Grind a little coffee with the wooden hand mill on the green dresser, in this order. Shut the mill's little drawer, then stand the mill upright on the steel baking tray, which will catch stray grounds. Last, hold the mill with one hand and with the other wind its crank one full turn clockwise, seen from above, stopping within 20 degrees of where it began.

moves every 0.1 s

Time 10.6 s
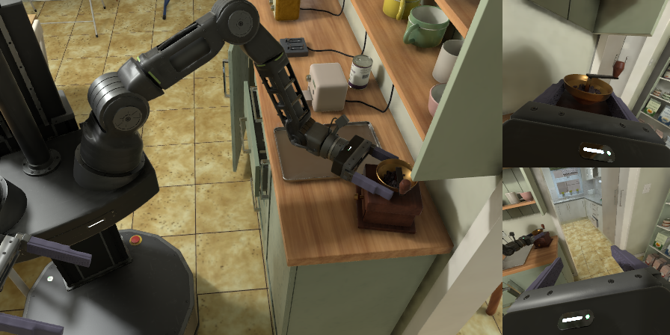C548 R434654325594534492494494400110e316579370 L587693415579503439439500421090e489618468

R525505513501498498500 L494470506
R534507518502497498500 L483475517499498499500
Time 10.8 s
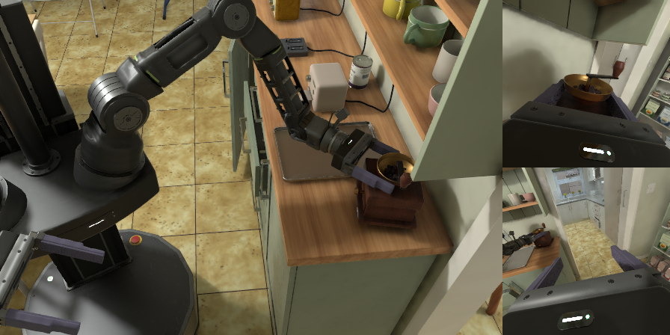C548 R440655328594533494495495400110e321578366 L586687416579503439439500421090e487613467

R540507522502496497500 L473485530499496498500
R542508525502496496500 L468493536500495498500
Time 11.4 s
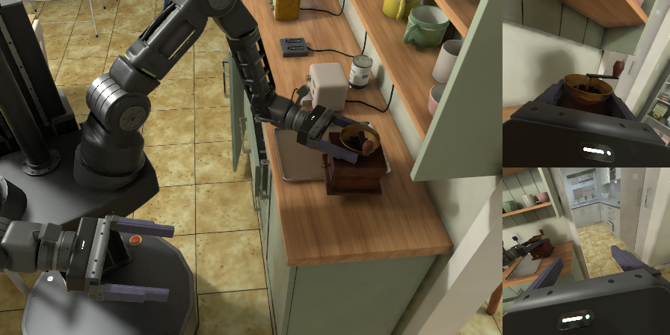C548 R468662345596526505506499400110e349579355 L566684438586503449449500414090e477603471

R536511534501493495500 L465496538500495499500e486495511
R534512536501492495500 L466497536500495499500e484498515
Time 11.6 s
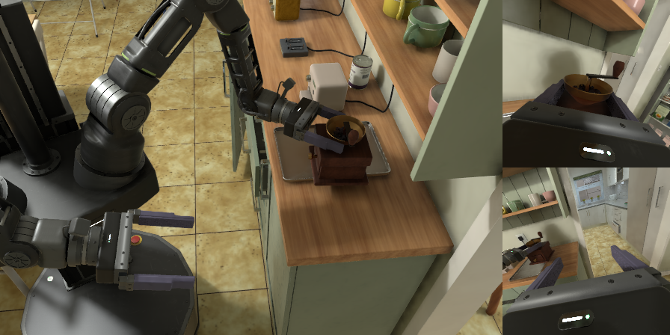C548 R474664351597524509510500400110e359582354 L560684444587503451451500413090e473601472

R533512538501492496500 L468497535500495499500e479499521
R531513538501492496500 L472497530499496499500e478502523
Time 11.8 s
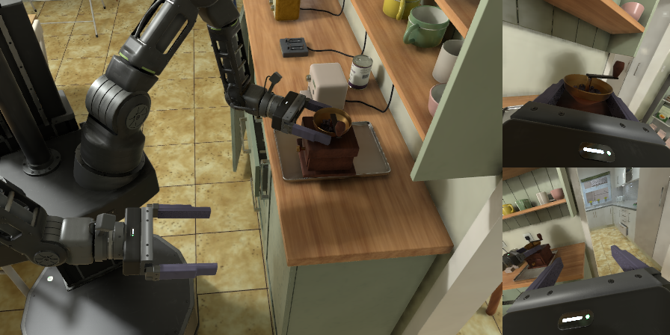C548 R484668361596521517517500401110e368585353 L551684454590503456456500410090e469600476

R529512538501492496500 L477499525499496499500e482505520
R525511534501493496500 L486502515e490507515
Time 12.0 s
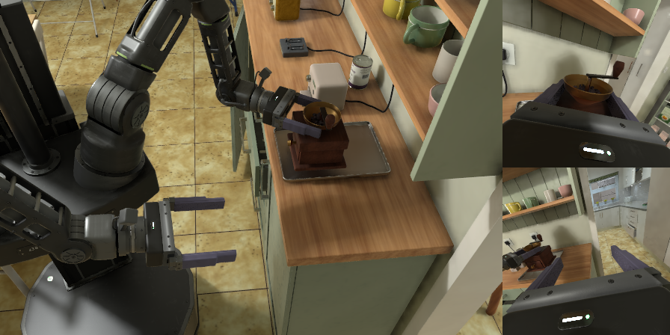C548 R491671369596518523523500403110e377589353 L546684459591503458458500409090e464600481

R519509528501494497500 L493504506500499499500e496509511
R512506519500496498500 L497502501e500507506
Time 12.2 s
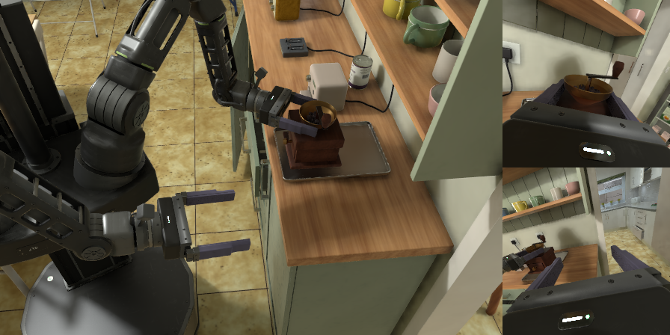C548 R494672374595516526526500404110e383593354 L545685461591503459459500409090e463602483

R507503511500497498500
R502500505
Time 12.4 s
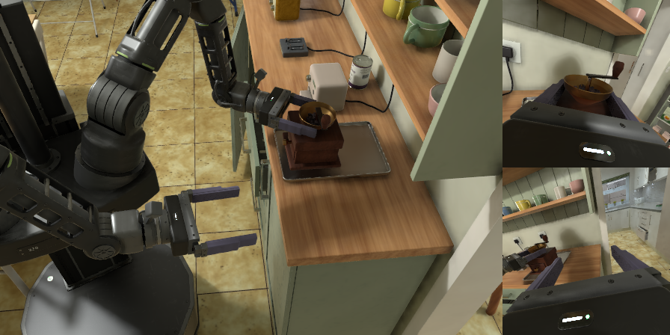C548 R497674378595514529530500404110e385594354 L545686461591502459459500409090e464602483

R499500501
hold
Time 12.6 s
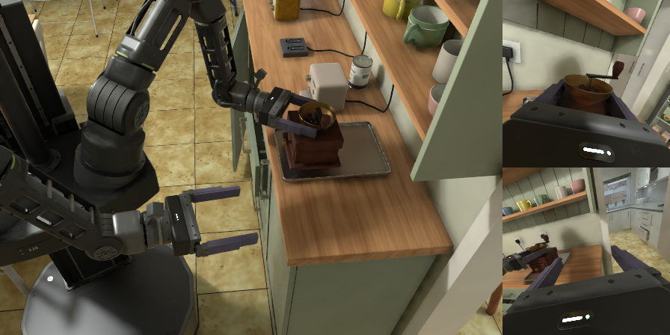C548 R498674379595514530530500405110e385595354 L545686461591503459459500409090e464602483

L499497500499500499500
hold
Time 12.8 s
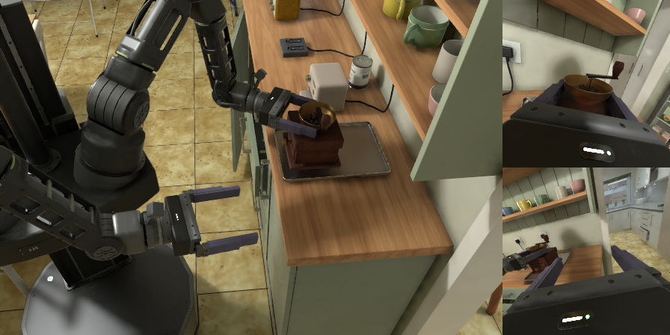C548 R498674379594514530530500405110e385595354 L545686461591502459459500409090e464602483

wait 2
R498498500
hold
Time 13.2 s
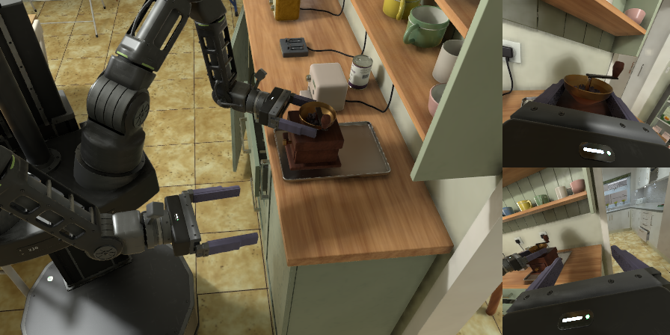C548 R497674379595514530530500405110e385595354 L545686461591502459459500409090e464602483

R498498499
R498499499
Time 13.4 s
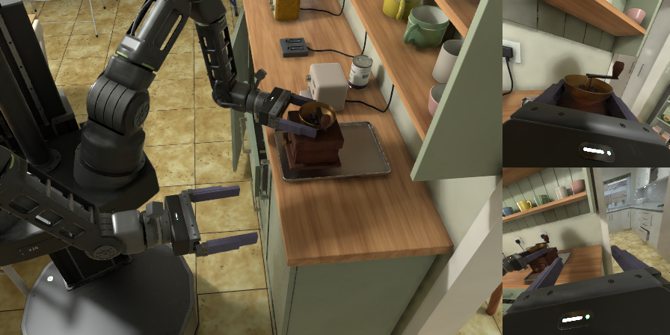C548 R497674379595514530530500405110e385594354 L545686461591502459459500409090e464602483

hold
hold
